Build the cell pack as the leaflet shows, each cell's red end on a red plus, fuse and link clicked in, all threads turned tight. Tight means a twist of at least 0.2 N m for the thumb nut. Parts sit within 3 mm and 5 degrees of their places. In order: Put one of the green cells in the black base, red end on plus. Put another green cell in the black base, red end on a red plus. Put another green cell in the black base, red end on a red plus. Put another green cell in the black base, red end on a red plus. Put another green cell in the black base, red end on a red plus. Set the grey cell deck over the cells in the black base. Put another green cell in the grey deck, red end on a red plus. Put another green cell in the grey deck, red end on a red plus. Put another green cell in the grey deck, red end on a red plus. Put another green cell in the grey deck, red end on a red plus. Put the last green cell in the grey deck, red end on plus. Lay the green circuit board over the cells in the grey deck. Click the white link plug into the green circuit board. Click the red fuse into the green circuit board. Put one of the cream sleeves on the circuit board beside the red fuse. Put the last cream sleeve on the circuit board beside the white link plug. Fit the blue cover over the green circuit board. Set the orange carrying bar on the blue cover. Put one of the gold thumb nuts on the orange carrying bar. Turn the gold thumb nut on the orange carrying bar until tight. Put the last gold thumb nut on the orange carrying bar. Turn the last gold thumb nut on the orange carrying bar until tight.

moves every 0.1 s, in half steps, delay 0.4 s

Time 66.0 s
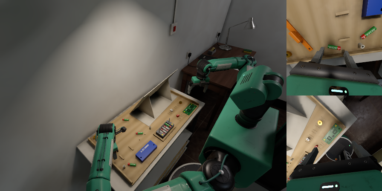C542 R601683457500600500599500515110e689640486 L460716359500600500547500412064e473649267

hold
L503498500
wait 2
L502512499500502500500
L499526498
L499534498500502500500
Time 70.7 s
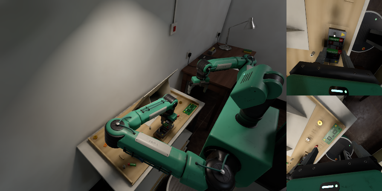C542 R602683457500600500599500515110e689640486 L543711404500600500574500433048e477640340

L496500495
hold
hold
hold
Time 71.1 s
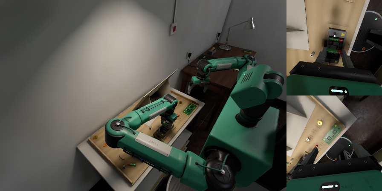C542 R602683457500600500599500515110e690640486 L542711404500600500574500433048e477640340

L500508497
L500518497
L502524496
L502522496
L500512497
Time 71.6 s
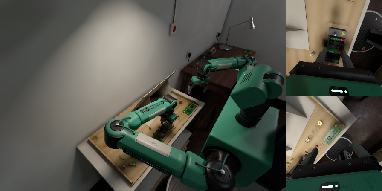C542 R602683457500600500599500515110e689640486 L542711404500600500574500433048e477640340

L500504497
hold
hold
hold
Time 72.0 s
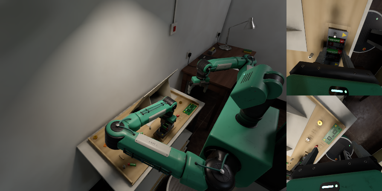C542 R602683457500600500599500515110e689640486 L542716403500600500574500433048e477643340

hold
L500498497
L502498496
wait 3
L502498499500500500510
L502498499500500500509
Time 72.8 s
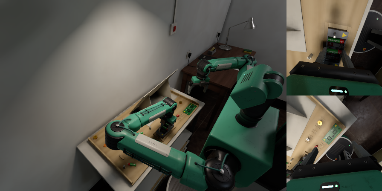C542 R602683457500600500599500515110e689640486 L542716403500600500574500433048e476644340

hold
hold
hold
hold
L486488483500498500507
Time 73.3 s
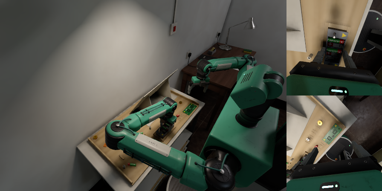C542 R602683457500600500599500515110e689640486 L542716403500600500574500433057e477644341

L468480464500496500500
L442482436502488499500e471482412
L425490416503480500500e465488380
L413494405500472500500e469496362
L409498404500468500500
L409500404500466500500
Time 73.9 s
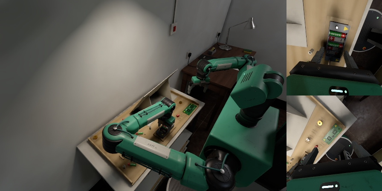C542 R602683457500600500599500515110e689640486 L538714399500600500576500435064e475642336

L409502404498464501500
L410500401498464501500e513506354
L412500401498468501500e524504357
L414502400500472500500
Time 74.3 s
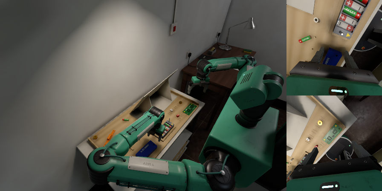C542 R602683457500600500599500515110e689640486 L519713379500600501588500452064e468641307

L419506406500476500500
L439510426498484501500
L460514452
L481510477
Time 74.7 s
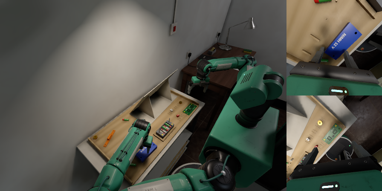C542 R602683457500600500599500515110e690640486 L500714358500600500597500475064e471643275

hold
L502498499500500500500
L502498499
L502500499
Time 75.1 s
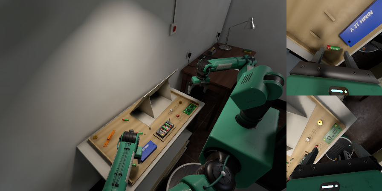C542 R601683457500600500599500515110e690640486 L488716345500600500599500485064e478647254

L500512500
L501526502500498500500
L503534500
L502530499e496502511
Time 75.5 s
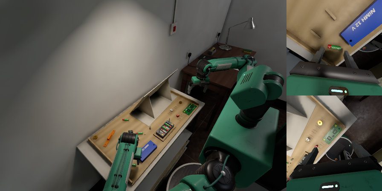C542 R601683457500600500599500515110e689640486 L488716345500600500599500485064e479647253

L502518499
hold
hold
hold
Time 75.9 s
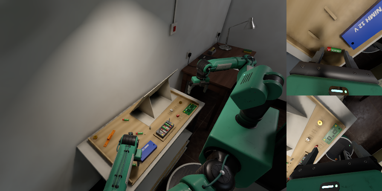C542 R601683457500600500599500515110e689640486 L488721345500600500599500485064e478649254

hold
hold
L502498499
hold
hold
L502498499500500500480
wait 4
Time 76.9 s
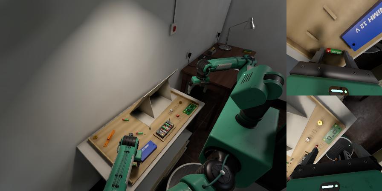C542 R602683457500600500599500515110e689640486 L488723345500600500599500485064e478649255

L502498499500500500495
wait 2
L505478503
L510456509
L526440531
L544436552500502500500
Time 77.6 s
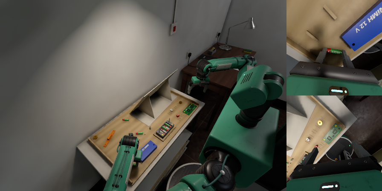C542 R601683457500600500599500515110e689640486 L488723345500600500599500485048e478649255

L560440572500512500500
L572450580500526500500e467462608
L579458582500538500500e473460621
L582460583500544500500
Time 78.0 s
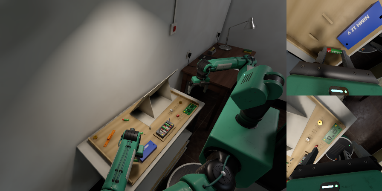C542 R602683457500600500599500515110e689640486 L492714349500600500599500485048e477646257

L585464583500548500500
L585468583502548499500
L583472584502540499500e507476630
L582474583502532499500e517472627
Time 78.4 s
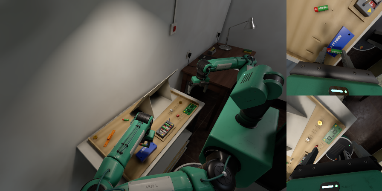C542 R601683457500600500599500515110e689640486 L507704366500600500594500465048e470638279

L577488577503518500500
L568510566
L549536550
L534558534
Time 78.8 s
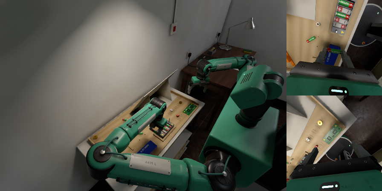C542 R602683457500600500599500515110e689640486 L525697385500600500578500437048e470633307

L520562517500500500500
L507550505
L502528499
L500508497
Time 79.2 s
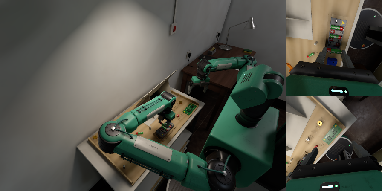C542 R602683457500600500599500515110e689640486 L538701398500600500574500433048e474632330

Le500496500
hold
hold
hold
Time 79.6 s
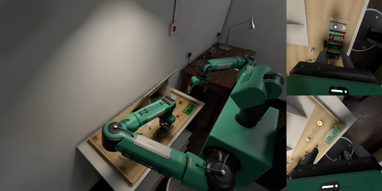C542 R602683457500600500599500515110e689640486 L539711400500600500574500433048e475638335

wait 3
L499500496
hold
L500498497
hold
L502504499
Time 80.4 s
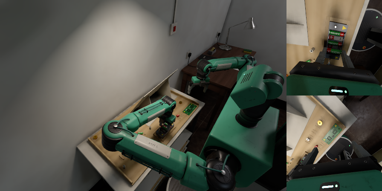C542 R602683457500600500599500515110e689640486 L539710400500600500574500433048e475638335

L500514497
L500522497500502500500
L500524497
L500518497
L500508497
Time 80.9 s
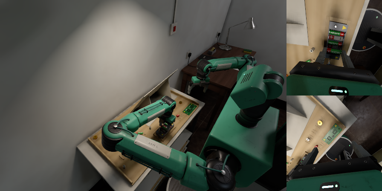C542 R602683457500600500599500515110e689640486 L539711400500600500574500433048e475638335

hold
hold
L500498497502500499510
L500498497502500499509
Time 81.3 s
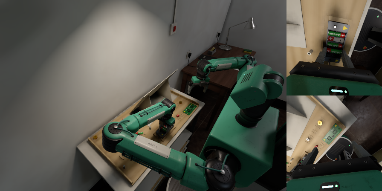C542 R602683457500600500599500515110e689640486 L539716400500600500574500432048e475641336

L500498497500500500500
hold
hold
hold
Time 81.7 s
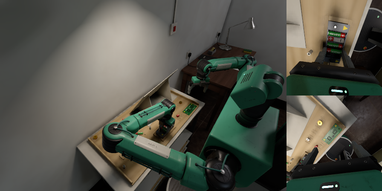C542 R602683457500600500599500515110e689640486 L539716400500600500574500432058e475641336

L497476497500500500507
L490450498
L473432499503496500500e496460470
L452428498503492500500
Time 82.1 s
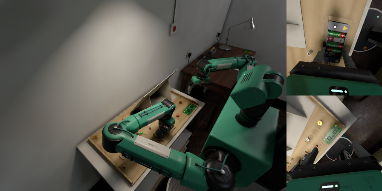C542 R602683457500600500599500515110e689640486 L539716400500600500574500432057e475641336

L424444496504486499500
L401468499506480498500
L388496510507476496500
L386516525509472498500e487524456
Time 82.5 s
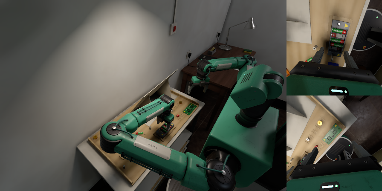C542 R602683457500600500599500515110e689640486 L535706400500600501575501434064e474636333

L387528542509468498500e491526476
L390528555510468497500e496526498
L391528562510468497500e499528514
L393528566510470497500e501530523
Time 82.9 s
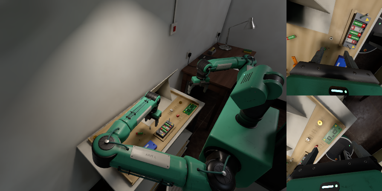C542 R602683457500600500599500515110e689640486 L514701401502600505584502446064e471635318

L396532566509472495500e504530536
L406536562507476496500
L432534549506484498500
L459532532504490499500
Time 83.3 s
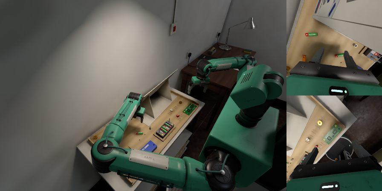C542 R602683457500600500599500515110e690640486 L491707414502599512594502467064e469641316

L482518515
L495506504
hold
hold
